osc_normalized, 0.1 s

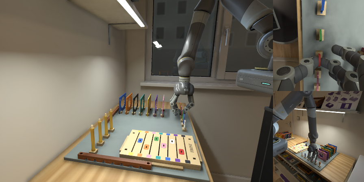R 351 -229 58, 0 0 -100, 97 -24 0, 0, tips 0 -10 175, 30 37 178, 0 12 176, -30 37 178. Base. Camera 652 612 361, -3 -98 -21, -100 3 1

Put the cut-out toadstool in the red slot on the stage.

[0.002, 0.001, 0.078, 0.000, 0.000, 0.000, 1.00, 0.000, 0.000, 0.000, 0.000, 0.000, 0.000, 0.000, 0.000, 0.000, 0.000, 0.000, 0.000, 0.000, 0.000, 0.000]
